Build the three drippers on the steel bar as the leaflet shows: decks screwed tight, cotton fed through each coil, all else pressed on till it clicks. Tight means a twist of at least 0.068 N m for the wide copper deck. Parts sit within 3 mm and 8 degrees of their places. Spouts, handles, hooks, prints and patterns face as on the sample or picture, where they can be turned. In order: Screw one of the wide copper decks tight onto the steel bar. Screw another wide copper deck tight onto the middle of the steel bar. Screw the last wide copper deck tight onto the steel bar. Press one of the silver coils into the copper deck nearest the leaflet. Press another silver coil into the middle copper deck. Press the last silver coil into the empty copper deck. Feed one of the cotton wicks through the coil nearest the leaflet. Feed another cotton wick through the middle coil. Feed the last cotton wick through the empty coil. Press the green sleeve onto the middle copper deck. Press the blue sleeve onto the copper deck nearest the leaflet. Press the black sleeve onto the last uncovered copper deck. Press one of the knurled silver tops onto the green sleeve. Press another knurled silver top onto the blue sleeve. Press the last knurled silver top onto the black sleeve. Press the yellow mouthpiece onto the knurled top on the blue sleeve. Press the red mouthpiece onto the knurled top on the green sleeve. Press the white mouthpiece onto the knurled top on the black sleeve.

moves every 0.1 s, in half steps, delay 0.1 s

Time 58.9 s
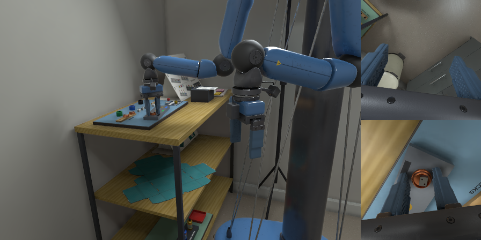C517 R467577521500600500408500461036e547525516 L541569398500600500524500403094e618523417

hold
R498498500
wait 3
R500500500500472500500
R500500500500442500500
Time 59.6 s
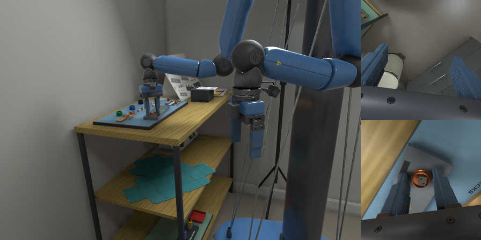C517 R467577521500600500409500458036e547525516 L541569398500600500524500403094e618523417

R500500500500420500500
R500500500500406500500
R500498500500400500500
R500498500500398500500
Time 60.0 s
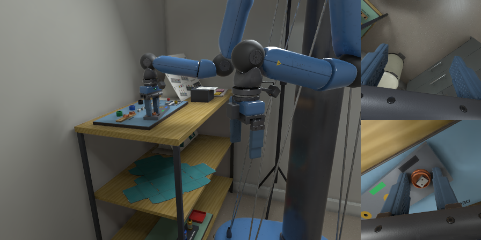C517 R467577521500600500452500412036e547525516 L541569398500600500524500403094e618523417

R500500500500400500500
R502500500500400500500
R502500500500398500500
R500500500500398500500
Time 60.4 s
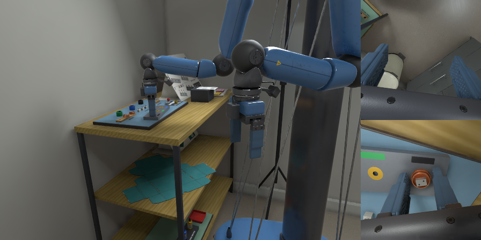C517 R467577521500600500527500404036e547525516 L541569398500600500524500403094e618523417

R500500500500398500500
R500498500500398500500
R500498500500400500500
R500500500500400502500
